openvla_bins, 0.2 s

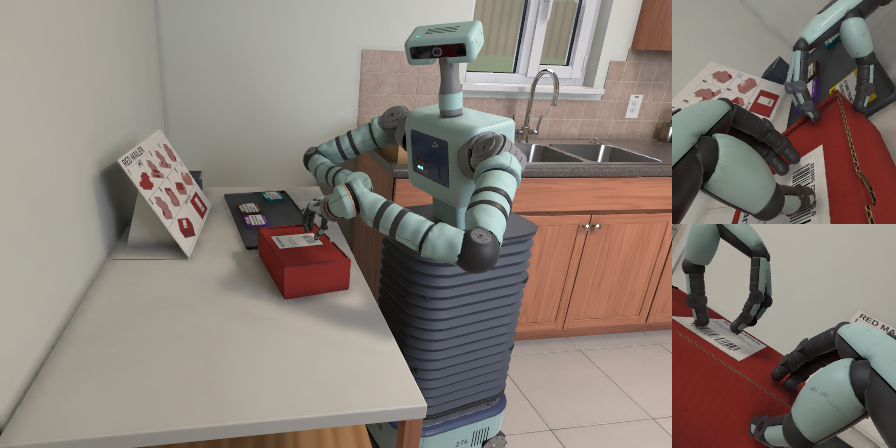R -57 7 1308, -37 90 -23, -71 -43 -56, 33, tips 13 17 104, 18 62 106, 3 63 105. L -59 19 1217, -27 77 58, 58 61 -54, 20, tips 12 -21 105, 18 -54 105, 3 -54 105. Base. Camera 1359, 5 -93 -36

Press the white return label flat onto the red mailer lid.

128 119 128 130 129 127 94 128 128 128 128 128 128 128 128 128 141 108 107 128 128 128 153 128 135 127 128 121 128 128 121 128 128 128 128
